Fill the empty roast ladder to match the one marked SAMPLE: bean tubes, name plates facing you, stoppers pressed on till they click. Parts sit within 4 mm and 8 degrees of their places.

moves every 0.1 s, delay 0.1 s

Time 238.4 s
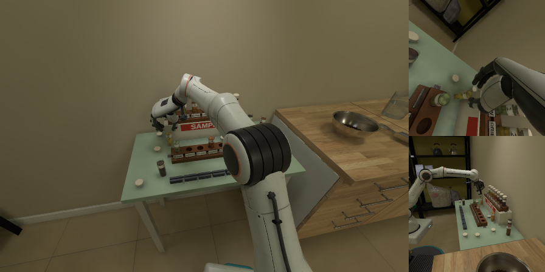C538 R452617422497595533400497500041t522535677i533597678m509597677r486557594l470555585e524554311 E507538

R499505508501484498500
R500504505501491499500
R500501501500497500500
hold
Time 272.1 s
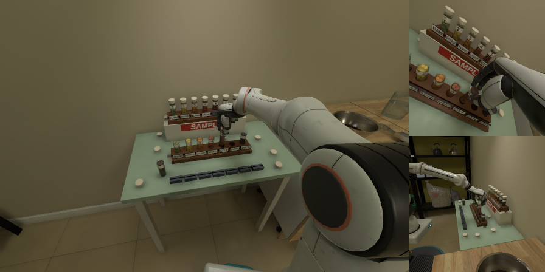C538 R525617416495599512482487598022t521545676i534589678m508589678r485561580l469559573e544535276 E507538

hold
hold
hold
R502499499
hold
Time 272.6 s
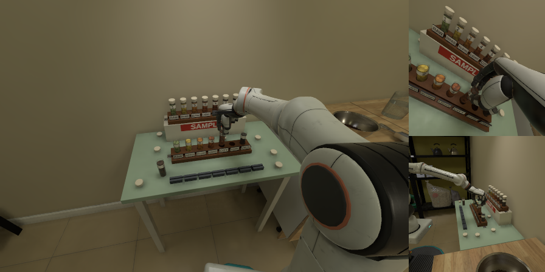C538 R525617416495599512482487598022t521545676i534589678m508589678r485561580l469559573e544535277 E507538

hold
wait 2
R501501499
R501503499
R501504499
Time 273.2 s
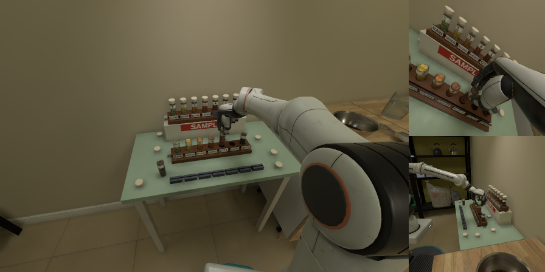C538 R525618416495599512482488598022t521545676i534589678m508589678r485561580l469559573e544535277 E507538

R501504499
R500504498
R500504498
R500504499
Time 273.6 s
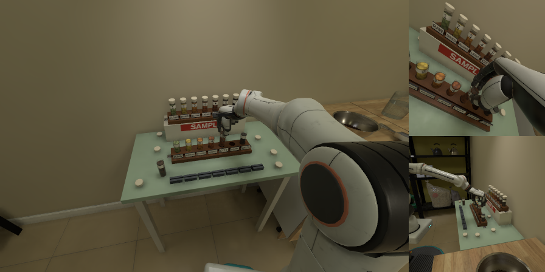C538 R525620416495599512482488598022t521545676i534589678m508589678r485561580l469559573e544535277 E507538

R501505499t502522493i498488496
R501504499
R501504499501500500500
R500504499
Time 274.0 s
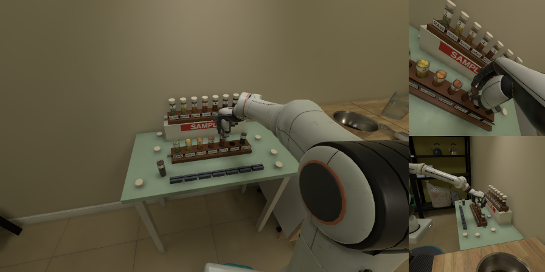C538 R525622416495599512482487598022t521545677i534589678m508589677r485561580l469559573e544535278 E507538

R500504499
R500504499
R501504498
R501504498
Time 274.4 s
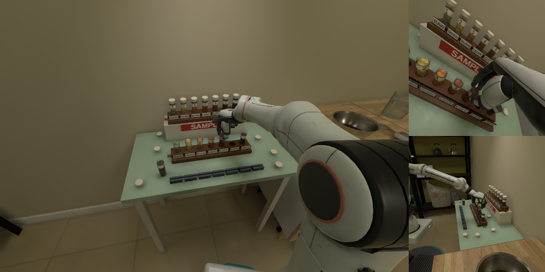C538 R525625416495599512482487597022t521545677i534589678m508589677r485561580l469559573e544535278 E507538

R501503499
hold
hold
hold
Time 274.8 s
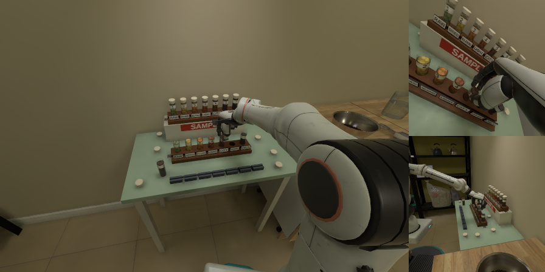C538 R525626416495599512482487597024t521544677i534589678m509589678r485561580l469559573e544535279 E507538

Rt501511497i499494498m500495498
Rt500501500i500499500m500499500
Rt500499500i500501500m500501500
Rt500499500i500502500m500502500
Rt500499500i500502500m500502500
Rt500498500i500503500m500503500
Rt500491500i500508500m500508500r500497504l501498503
Ri499508500m500508500r501496505l501497505
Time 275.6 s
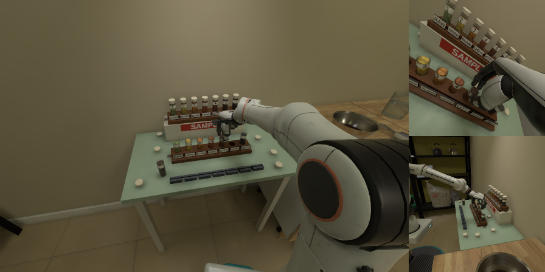C538 R525626416495599512482487597032t521540677i534594678m509594678r485560580l469559573e544535279 E507538

Ri499505500m500505500r500499507l501497508
Rr500499505
Rl500500504
Rr500500503l501500502
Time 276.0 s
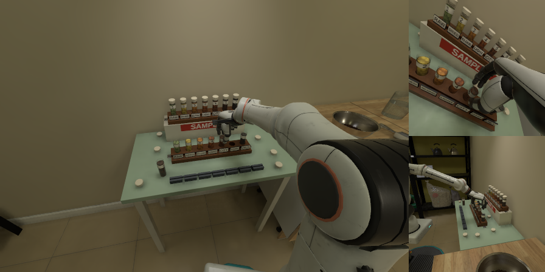C538 R525626416495599512482487597044t521534677i534599678m509599678r486557588l469556581e544535279 E507538

R500491499r500500503l501500503
R500478499r500500503
R501469500500504500500r500500503l500500502
R502468501500511502500r500500503
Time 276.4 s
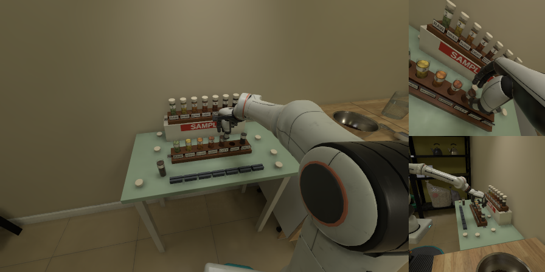C538 R525618416495599513484487598044t521534677i534599678m509599678r486557591l470556584e543535276 E507538

R503472503500516503500
R504477505499518503500
R505484508500518503500
R506492512500518503500
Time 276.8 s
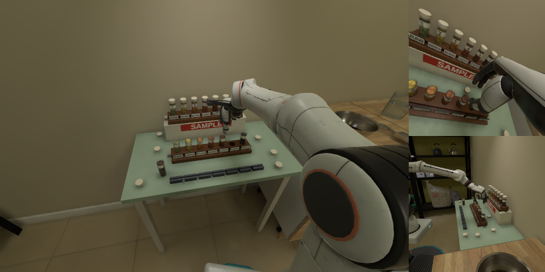C538 R527608419493599514511487599044t521534677i534599678m509599678r486557593l469556584e543535275 E507538

R506499514500519503500
R506506513500519503500
R505510511500519503500
R504511510500518503500
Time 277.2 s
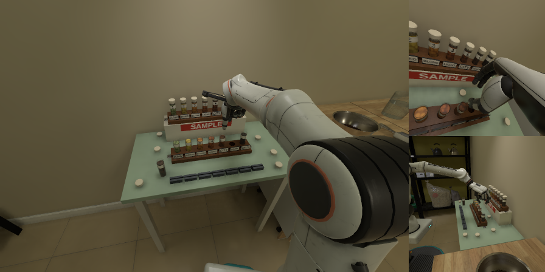C538 R529610425491598515540489591044t521534677i534599678m509599678r486557593l469556584e541536282 E507538

R503511509500518503500
R502513508500519503500
R502514508500519502500
R502514508500518502500
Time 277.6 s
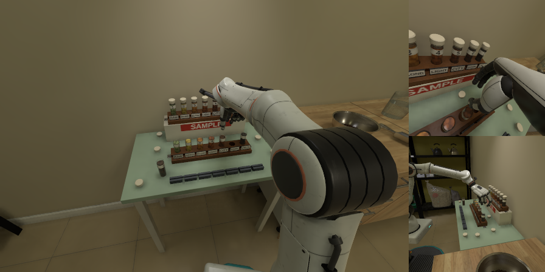C538 R530615429490598518562492578044t521534677i534599678m509599678r486557593l469556584e539538287 E507538

R501515508500518503500
R500516508500519503500
R499517508500519503500
R498518509500518503500
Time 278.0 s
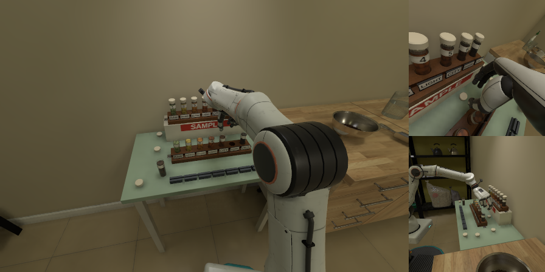C538 R530622434491597521584496554044t521534677i534599678m509599678r486557593l469556584e534544299 E507538

R499523509500516503500
R498529508500513503500
R498529507500509502500
R499525504
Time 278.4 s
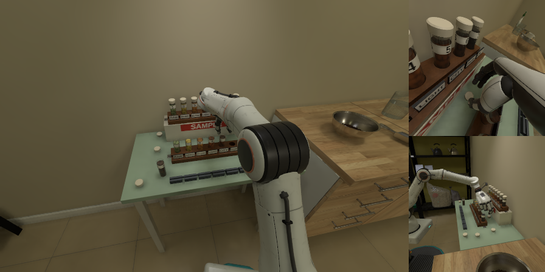C538 R529634438491597523593500536044t521534677i534599678m509599678r486557593l469556584e531551309 E507538

R500516500
R501506498
R501500499
hold
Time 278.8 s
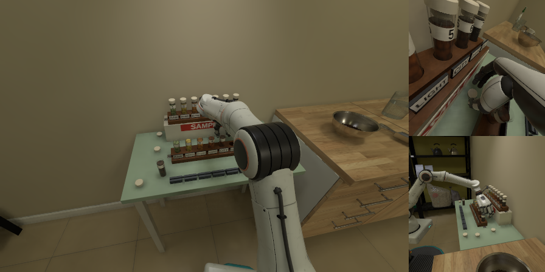C538 R529639438491597523593500536044t521534677i534599678m509599678r486557593l469556584e530552310 E507538

hold
R501508498t500506500i500495500m500495500
R501516498
R500515499t500506500i500495500m500495500
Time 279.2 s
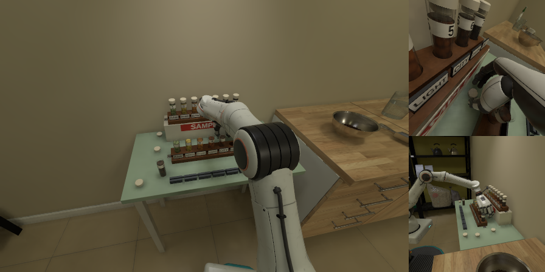C538 R529643438491597522593500536036t521538677i534595678m509595678r486557593l469556584e530552311 E507538

R500507499500500500500t500505500i500495500m500495500
Rt500505500i500495500m500495500
Rt500505500i500495500m500495500
R501499499t500502500i500499500m500499500
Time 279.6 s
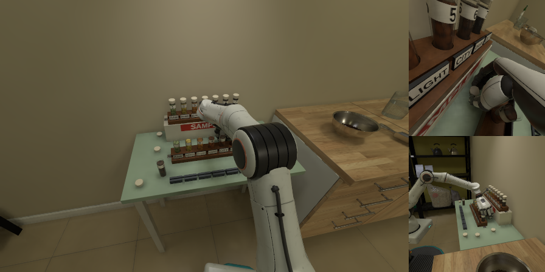C538 R529645438491597522593500536028t521541677i534591678m509590678r486557593l469556584e530553311 E507538

Rt501513496i499494498m500495498r500500498l501500499
Rt503525492i498489496m500490495r500500496l501501496
R501497499t504533488i498484495m500485494r500500496
R501486498500498500500m499485494r500500496l501501496
R501474497500495500500i497483495r500500496l501501497
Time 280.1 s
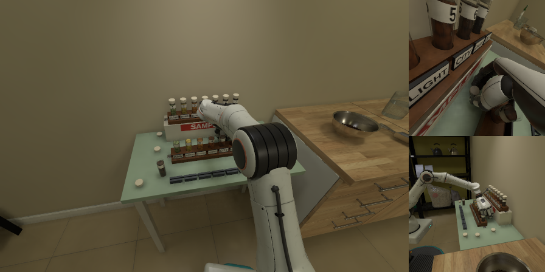C538 R529644438491597522593500536025t521544676i534591678m509590678r486557590l470557581e530552310 E507538

R501463493500490500500r500501496l501501497
R500458489500485500500r500501496l500501497
R498459484500482500500
R496464481500481499500r500501496l500501497
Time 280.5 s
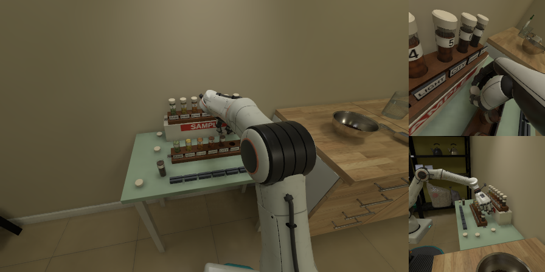C538 R529628434488597520585499553025t521544676i533591678m508590678r486558585l470558577e534544299 E507538

R493469481500481500500
R489472480500481500500t503530489r499501496l500501497
R484476479500481500500
R478480478500482500500r499502498
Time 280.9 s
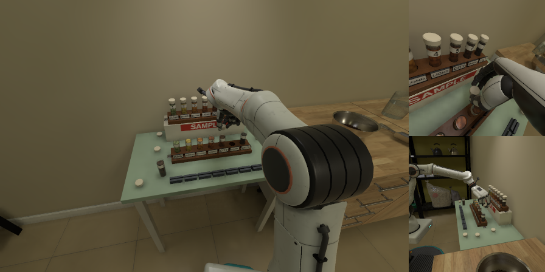C538 R524615426484597516566498575025t521544676i533591678m508590678r486559581l469559574e538538286 E507538

R473488476500482500500
R471498475500483501500
R480509481500488501500
R489515488500493501500
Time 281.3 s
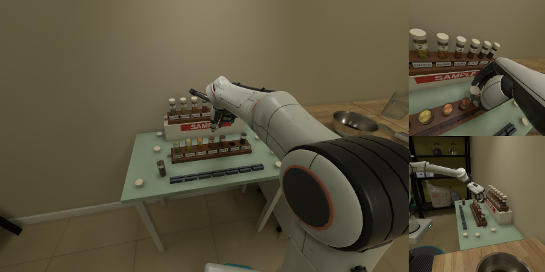C538 R512612416481597512544497590025t521544676i533591678m508590678r485560580l469559573e539535277 E507538

R496511494
hold
hold
R501500499
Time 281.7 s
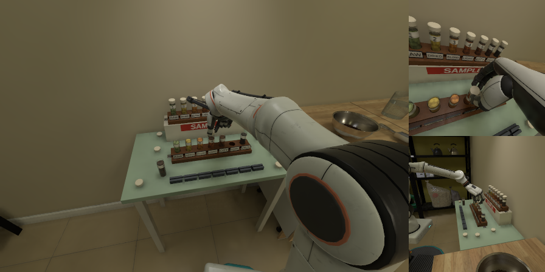C538 R510616414480597512540497591025t521544676i533591678m508590678r485560580l469559573e540535276 E507538

R501501498
R502503498
R502504499
R501504499
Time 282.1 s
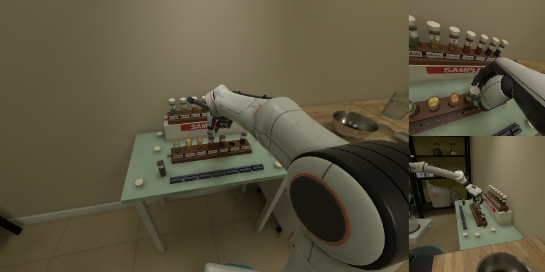C538 R511617414480597511541498591025t521544676i533591678m508590678r485560580l469559573e540535276 E507538

R500504499
R500504499
R501504499
R501503499
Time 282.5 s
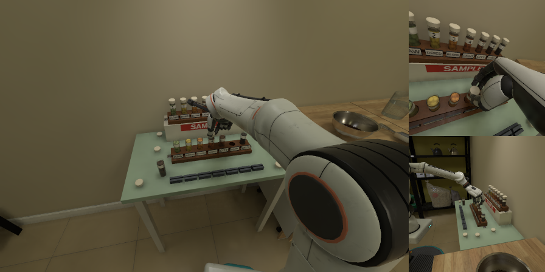C538 R511620414480597511541498591025t521544676i533591678m508590678r485560580l469559573e539535277 E507538

R501504499
R501505499
R501507499
R501509498499500500500
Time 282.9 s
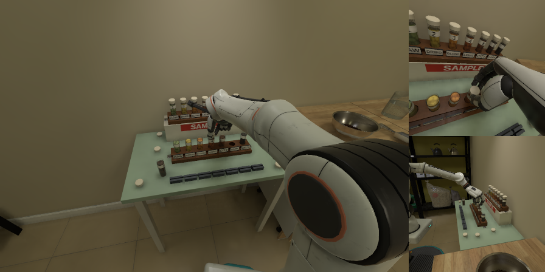C538 R511620414480597512541497591025t521544676i533591678m508590678r485560580l469559573e539535277 E507538

R501510498
R501512499
R501515499
R501516498
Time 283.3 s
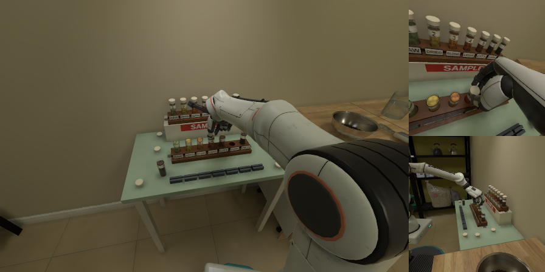C538 R511621414480597512540497591025t521544676i533591678m508589677r485560580l469559573e539535277 E507538

hold
hold
R501508499t502524493i498488497m500489496
R501501499t501508498i500496499m500496499
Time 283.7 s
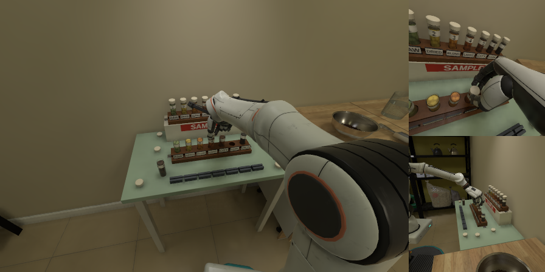C538 R511621414480597512540497591025t521544676i533591678m508589677r485560580l469559573e539535277 E507538

R501500499t500499500i500501500m500501500
Rt500499500i500501500
R501500499t500499500i500502500m500502500
R500496499t500498500i500502500m500502500
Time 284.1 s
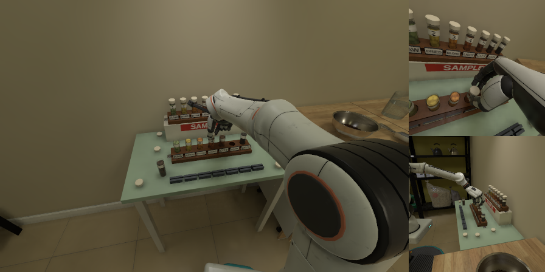C538 R511620414480597511540498591029t521541676i534593678m508591678r485560580l469559573e539535277 E507538

R500484499t500495500i500505500m500505500r500499502l500499502
R498471498t500495500m500505500r500498506l500500504
R489467492500498499500i500502500r500498505l501497507
R478472485499495498500m501501500r500498510l501499504
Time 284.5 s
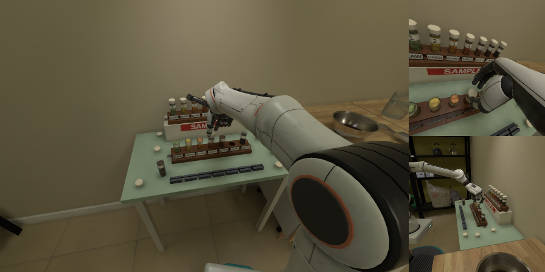C538 R508611412481597511540498592039t521537676i534598678m508597678r486558585l469558577e540534274 E507538

R468483477499491497500m501500500r500499507l502496505
R461496470499489496500r500499506l501498504
R458506467499487495500r500500503l501498504
R459511467498485495500
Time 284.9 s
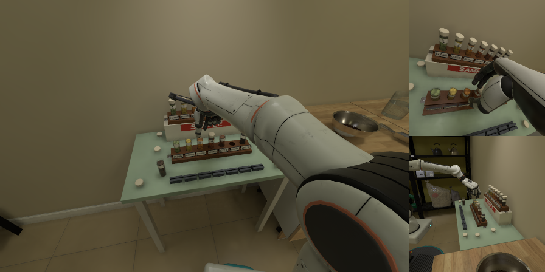C538 R492608400486599508524496597039t521536676i534597678m509597678r486557593l470555583e540533268 E507538

R459514467498484495500l500501502
R458516468498484495500
R458515469498484495500
R457513470498485496500
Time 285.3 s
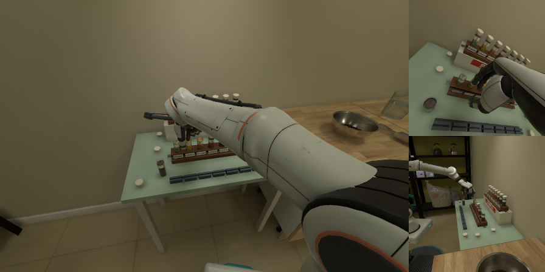C538 R474614386494600503500497600039t521536676i534597678m509597678r486557594l469556585e539533266 E507538

R456511471498487496500
R458510474498488497500
R465509480498491498500
R474507486498495499500
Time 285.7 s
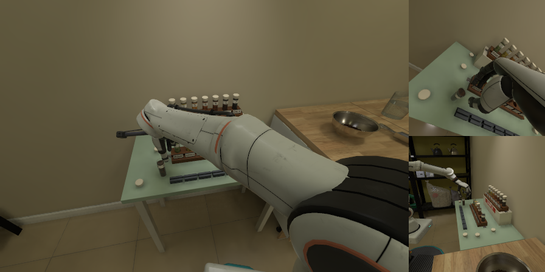C538 R457619375501600501483499599039t521536676i534597678m509597678r486557594l469556585e535534268 E507538

R486504493
R497500498500499501500
hold
hold
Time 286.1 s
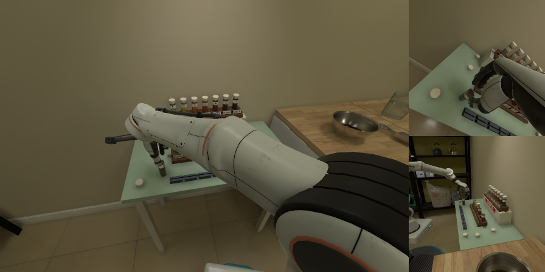C538 R453620373501600500481500598039t521536676i534597678m509597678r486557594l469556585e534534268 E507538

hold
hold
R500510500500500501500t500504500i500495500m500495500
R500519500
R501519500i500494500
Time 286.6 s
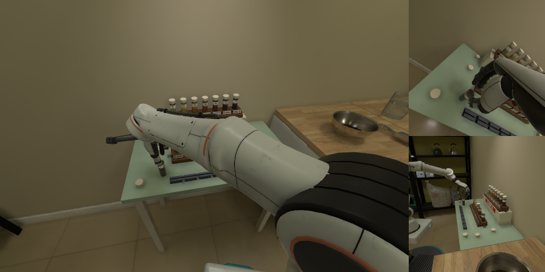C538 R453623373500600500481500598035t521538676i534595678m509594678r486557594l469556585e533534269 E507538

R501511500t500503500i500494500m500495500
R501505499t500503500i500494500
Rt500503500i500494500m500495500
R501499499t500499500i500499500m500495500
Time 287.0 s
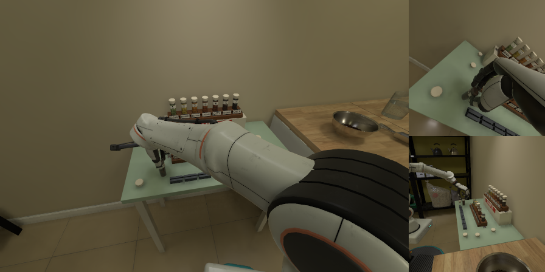C538 R453628373500600500481500598027t522541676i534588678m509589678r486557594l469556585e533534270 E507538

Rt500507499i499496499m500497499r500500499l501500499
Rt501516496i498493497m499495497r500500496l501500496
R502499500t502524493i498490496m499492496
R506494503r500500496l501501496
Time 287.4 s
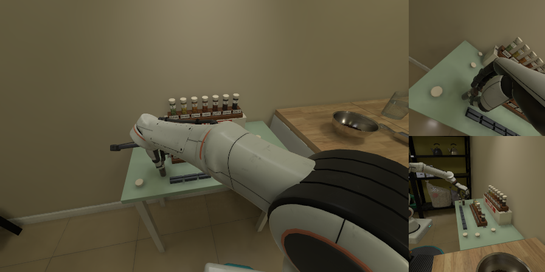C538 R453628373500600500481500598024t521542676i533587678m509587677r486557591l470556582e533534270 E507538

R512488506i498488496m500490496r500500496l501501496
R523487511r500501496
R535490515r500501496l500501497
R544491517r500501496l500501497
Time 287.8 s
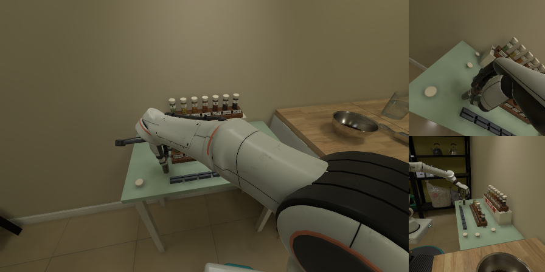C538 R460624377500600500481500598022t521543676i533587678m509587677r486557586l470557578e536534268 E507538

R548491516500500501500
R550491513r500501496l500501497
R550491511
R551489510501501500500
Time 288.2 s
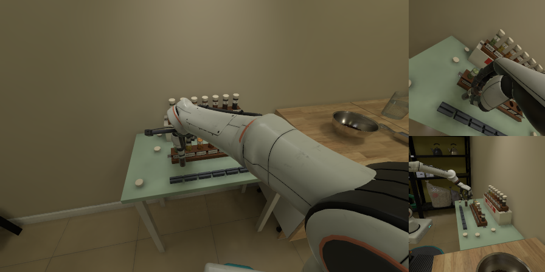C538 R481620384499600500481500598022t521543676i533587678m509587677r486558582l469558574e542533263 E507538

R551490510r499502498l500501498
R550489510500500500500
R550489511500500500500
R549489514
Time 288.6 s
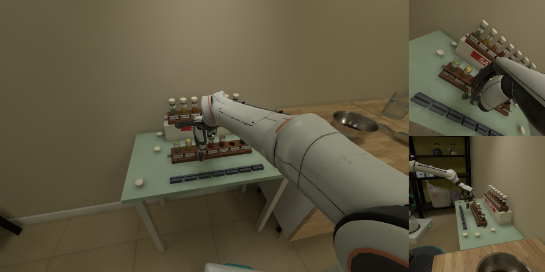C538 R503616389498600500481499598022t521543676i533587678m509587677r486560580l469560572e544533259 E507538

R547489517
R545490522500500500500
R543491527
R539493532
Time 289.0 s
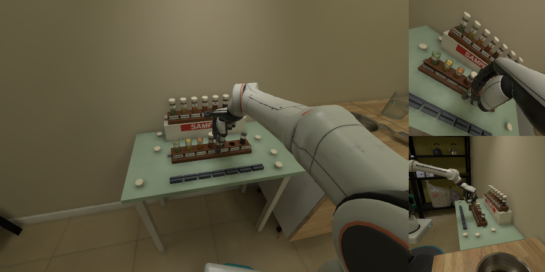C538 R523612398497600500480499598022t521543676i533587678m509587677r486560579l469560572e544533266 E507538

R535496536501501500500
R529502538
R522508536
R513514526
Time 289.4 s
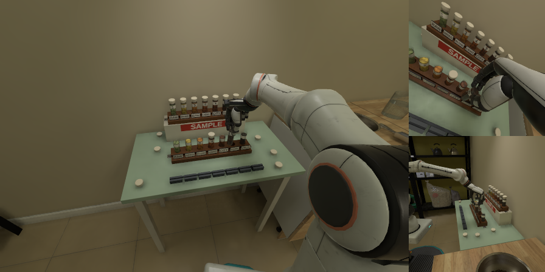C538 R537611414496600500481499598022t521543676i533587678m509587677r486560579l469560572e546536282 E507538

R506517513
R501510503
hold
R500498499
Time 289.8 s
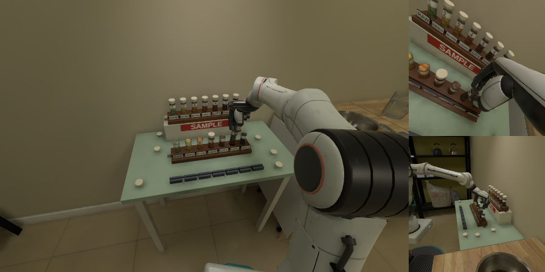C538 R540617419497600500481499598022t521543676i533587678m509587677r486560579l469560572e546537286 E507538

R500499499
hold
hold
hold
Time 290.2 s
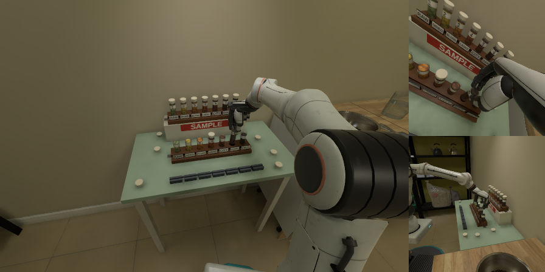C538 R540617420497600501481499598022t521543676i533587678m509587677r486560579l469560572e546537286 E507538

R499499498
hold
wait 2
R501500499
R503501500
